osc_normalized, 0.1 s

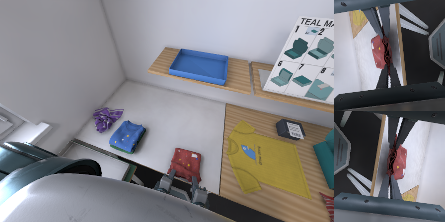R 273 -83 835, 72 13 -69, 69 0 72, 6. L 272 33 835, 72 -12 -69, -69 -1 -72, 7. Base. Head 18 52. Camera 123 23 1594, 58 19 -79, 31 -95 0

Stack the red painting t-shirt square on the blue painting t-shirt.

[0.028, 0.002, 0.030, 0.000, 0.078, 0.000, 0.92, 0.031, -0.001, 0.030, -0.003, 0.077, 0.001, 0.90, 0.000, 0.000, 0.000, 0.000, 0.000]
